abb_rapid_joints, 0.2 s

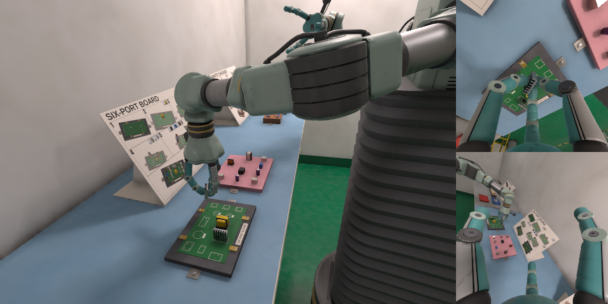R joints 39 34 7 130 120 -87 115, 445 -147 440, 43 90 -7, 90 -43 -6, 142, tips 0 -82 147, 71 41 147, -71 41 147. L joints 79 55 -89 81 -124 96 -96, 532 406 81, 0 0 -100, -5 -100 0, 9, tips 0 12 146, 13 -8 147, -10 -5 146. Torso joints 411. Base. Camera 242 839 420, 42 -80 -42, -90 -44 -6
T_ROB_R: MoveAbsJ [39.1,34.1,7.1,130.3,119.6,-87.4,114.5], vmax, fine, tool0;
T_ROB_R: g_MoveTo 142.1;
T_ROB_R: Set_thumb [0.0,-81.9,146.7];
T_ROB_R: Set_index [70.7,40.8,146.7];
T_ROB_R: Set_middle [-70.7,40.8,146.7];
T_ROB_L: MoveAbsJ [78.5,55.1,-89.3,80.7,-124.1,96.1,-96.0], vmax, fine, tool0;
T_ROB_L: g_MoveTo 9.3;
T_ROB_L: Set_thumb [0.0,12.1,146.0];
T_ROB_L: Set_index [12.5,-7.7,146.7];
T_ROB_L: Set_middle [-10.0,-4.9,146.5];
Set_torso [410.9];
Set_base [0.0,0.0,0.0];

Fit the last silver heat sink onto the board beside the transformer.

T_ROB_R: Set_thumb [0.0,-81.8,146.7];
T_ROB_L: MoveAbsJ [78.7,58.3,-91.1,78.6,-121.8,93.2,-113.4], vmax, fine, tool0;
T_ROB_L: g_MoveTo 0.0;
T_ROB_L: Set_thumb [0.0,7.7,143.9];
T_ROB_L: Set_index [1.8,-1.6,140.7];
T_ROB_L: Set_middle [-2.1,-3.8,143.2];
Set_base [0.0,-0.1,0.0];
